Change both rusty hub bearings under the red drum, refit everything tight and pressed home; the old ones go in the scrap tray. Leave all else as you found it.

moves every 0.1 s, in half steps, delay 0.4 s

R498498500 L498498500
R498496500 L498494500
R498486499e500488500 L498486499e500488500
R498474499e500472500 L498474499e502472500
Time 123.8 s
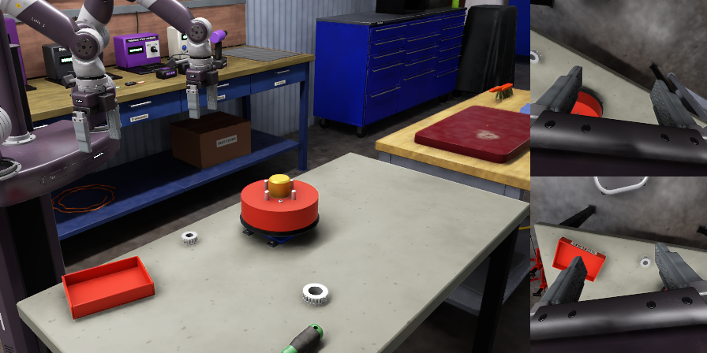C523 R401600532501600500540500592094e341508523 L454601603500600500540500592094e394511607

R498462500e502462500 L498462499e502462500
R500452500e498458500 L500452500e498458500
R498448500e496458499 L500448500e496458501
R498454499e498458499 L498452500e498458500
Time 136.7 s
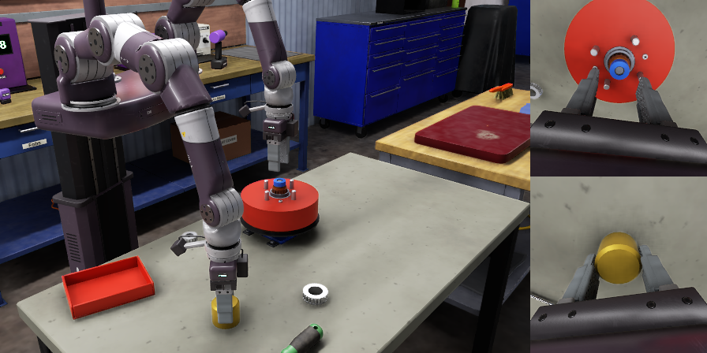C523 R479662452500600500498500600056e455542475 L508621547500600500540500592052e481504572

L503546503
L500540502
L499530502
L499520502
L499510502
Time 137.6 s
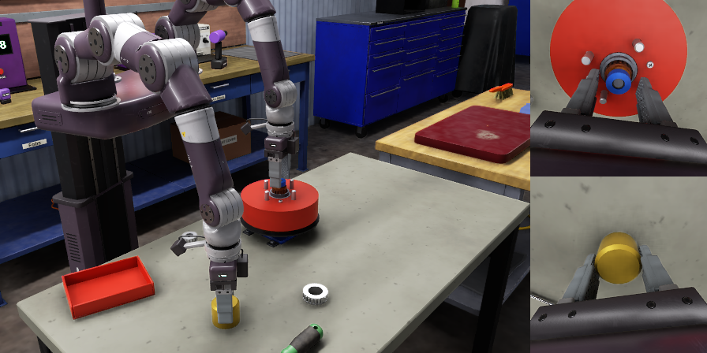C523 R479662452500600500498500600056e455542475 L509633547500600500540500592052e485514568

L498498500500500500460
L499498502500500498490
R499492502 L499496502500500498490
R499470504 L499486502500500500490
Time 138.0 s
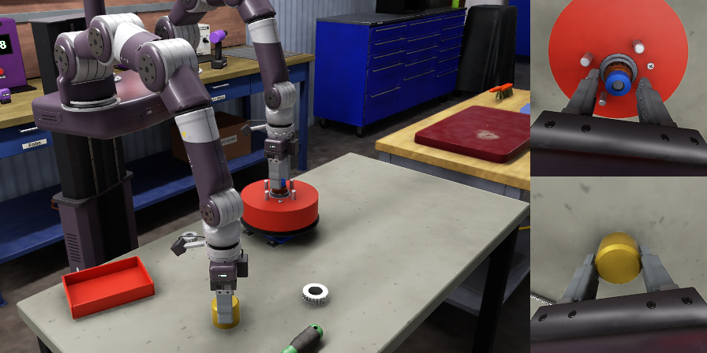C523 R478662452500600500498500600066e455543475 L509633547500600500540500592032e485514568

R499448506500502500500 L501472504
R504440518500512500500 L506460509
R508442533500524500500 L516454515
R516452560500538502500 L538470530
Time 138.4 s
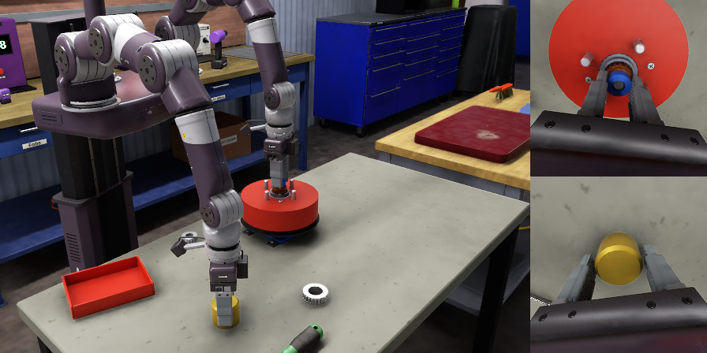C523 R478661452500600500498500600066e454540475 L508633547501600500540499592032e485513569

R526462584500550502500 L562490545
R531466598500560502500 L577512556
R531468599500564500500 L581528559
R531468599500568500500 L581540559
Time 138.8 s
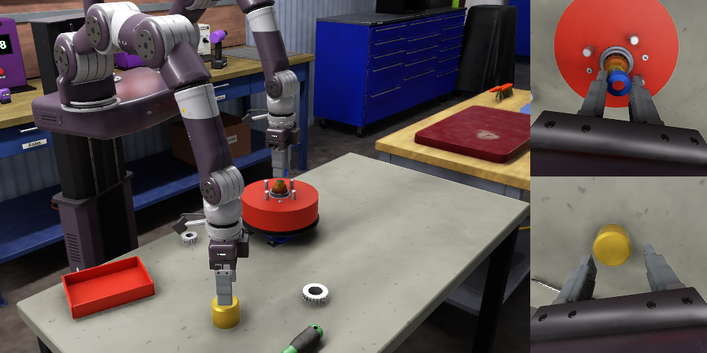C523 R480649457501600500511500599066e456528480 L511624549500600500540500592032e485507573

R530468602502572500500 L579548558
R530468602502576500500 L570560554
R529468600502576500500 L564572547
R529468600502576500500 L561580543
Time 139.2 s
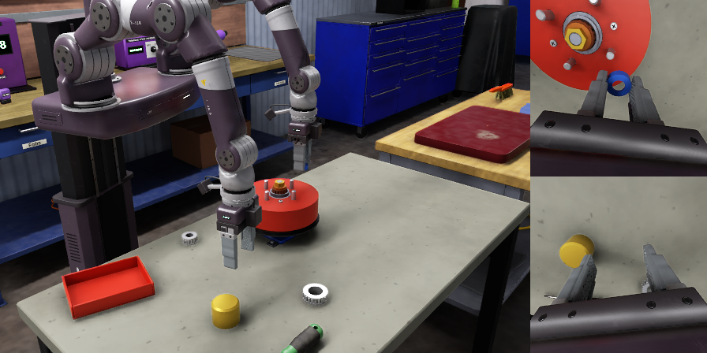C523 R487641478500600499554501584066e462519495 L528628560499600500540500592032e497514581

R529468600502576501500 L557582540
R531468599502574500500 L552580537
R531468599500572500500 L545576533
R530472602500570500500 L527564520
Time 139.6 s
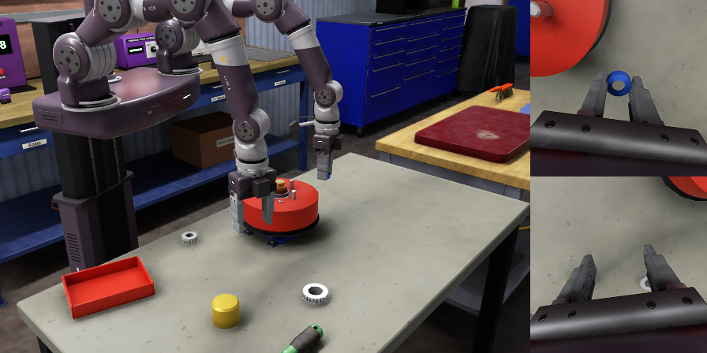C523 R493635500500600499591500541066e465513511 L544643572499600500540500592032e507532588

R530478602502568500500 L510548508
R529484598502560500500 L502532501
R527490588502550500500 L500520500
R522494569502538500500
